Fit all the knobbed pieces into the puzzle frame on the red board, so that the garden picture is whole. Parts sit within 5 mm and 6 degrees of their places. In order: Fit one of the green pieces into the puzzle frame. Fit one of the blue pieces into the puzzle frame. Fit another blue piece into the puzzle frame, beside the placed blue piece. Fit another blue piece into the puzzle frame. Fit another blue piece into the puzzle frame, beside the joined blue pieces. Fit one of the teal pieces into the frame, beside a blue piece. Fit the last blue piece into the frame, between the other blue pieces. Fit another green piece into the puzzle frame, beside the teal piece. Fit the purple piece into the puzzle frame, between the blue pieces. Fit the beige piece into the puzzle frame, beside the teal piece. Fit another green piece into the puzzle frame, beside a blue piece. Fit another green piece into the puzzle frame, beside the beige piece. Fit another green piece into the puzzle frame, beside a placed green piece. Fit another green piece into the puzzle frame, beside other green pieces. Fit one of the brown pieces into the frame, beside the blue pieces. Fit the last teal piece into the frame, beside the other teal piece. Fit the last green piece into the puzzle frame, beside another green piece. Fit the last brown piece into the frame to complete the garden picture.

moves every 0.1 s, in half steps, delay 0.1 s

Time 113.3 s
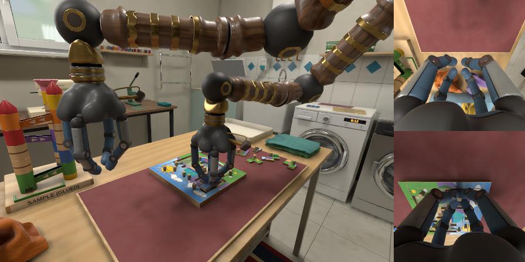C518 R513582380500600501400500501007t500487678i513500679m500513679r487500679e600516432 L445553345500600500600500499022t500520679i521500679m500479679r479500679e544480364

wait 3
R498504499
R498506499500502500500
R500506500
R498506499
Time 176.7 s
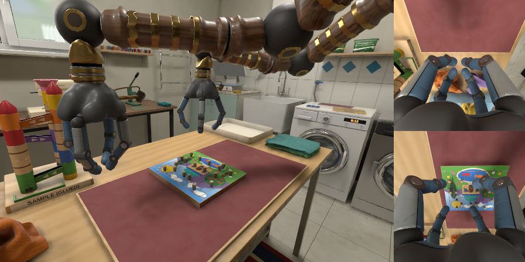C518 R505550429499600501497500400089t500446679i554500678m500554679r446500679e602491456 L445552346500600500600500499022t500520679i521500679m500479679r479500679e544480365

R514478508e525486517
R504490505
hold
hold
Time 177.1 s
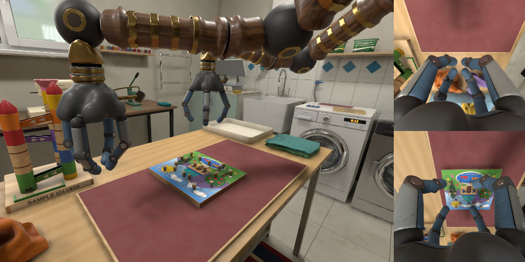C518 R509545431499600500497500400089t500446679i554500678m500554679r445500679e605488459 L445553345500600500600500499022t500520679i521500679m500479679r479500679e544480364

hold
hold
hold
hold
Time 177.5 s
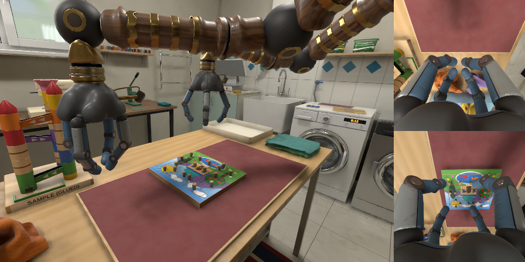C518 R509545431500600500497500400089t500446679i554500678m500554679r445500679e605488459 L445552345500600500600500499022t500520679i521500679m500479679r479500679e544480364

hold
hold
hold
hold
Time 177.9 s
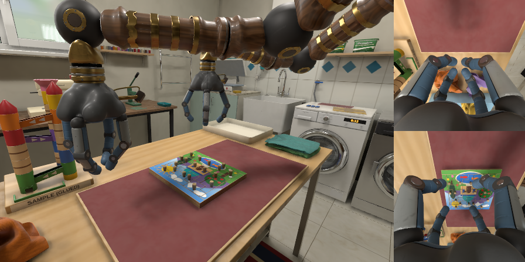C518 R509545431500600500497500400089t500446679i554500678m500554679r445500679e605488459 L445553345500600500600500499022t500520679i521500679m500479679r479500679e544480364

done
